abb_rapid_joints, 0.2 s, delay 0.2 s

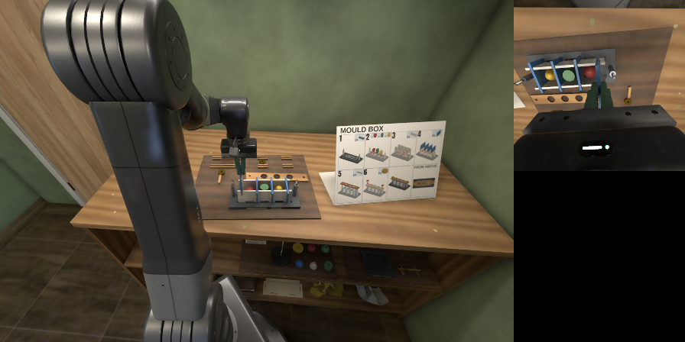R joints 36 24 92 0 64 -2, 373 -306 1008, 0 -1 -100, 55 84 -1, 5. Torso joints 441. Base. Head -34 42. Camera -101 -48 1489, 61 -42 -67, -57 -82 0
MoveAbsJ [35.5,24.0,92.0,-0.4,63.7,-2.0], vmax, fine, tool0;
g_MoveTo 4.8;
Set_torso [440.7];
Set_base [0.0,0.0,0.0];
Set_head [-34.4,41.9];

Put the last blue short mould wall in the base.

MoveAbsJ [35.5,24.7,92.9,-0.4,62.2,-1.2], vmax, fine, tool0;
g_MoveTo 0.0;
Set_base [-0.2,0.0,0.0];
